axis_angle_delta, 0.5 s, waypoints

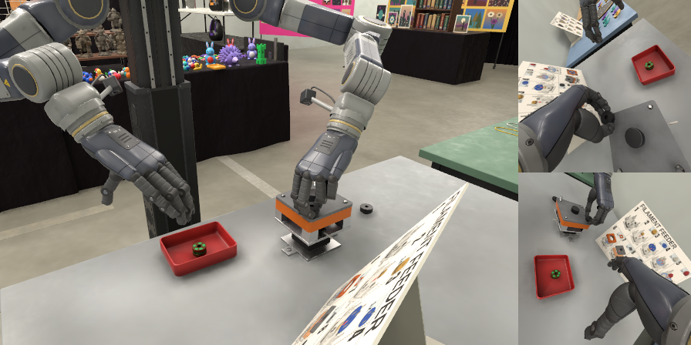R 439 -220 168, 0 0 -100, 73 68 0, 96, tips 16 -24 117, 21 117 118, 4 118 119, -12 118 115, -28 115 95. L 527 49 126, 0 1 -100, -23 97 1, 21, tips 16 -28 124, 23 -65 125, 6 -63 125, -10 -43 56, -22 -42 51. Base. Camera 955 -346 472, -75 49 -44, 55 84 0

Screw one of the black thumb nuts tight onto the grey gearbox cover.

right position: 0.0 0.0 0.0; thumb: 0.0 -0.1 -0.1; index: 0.0 0.1 -0.1; middle: 0.0 0.0 0.0; ring: 0.0 0.0 0.0; little: 0.0 0.0 0.0
left position: -0.1 0.0 0.0; rotation: -0.06 0.02 -1.00 11.2; gripper: 0.6; thumb: 0.2 -2.4 -0.8; index: -0.2 1.4 -0.5; middle: 0.0 1.0 -0.4; ring: -0.1 0.0 0.1; little: 0.1 0.1 0.0
base: 0.0 0.0 0.0
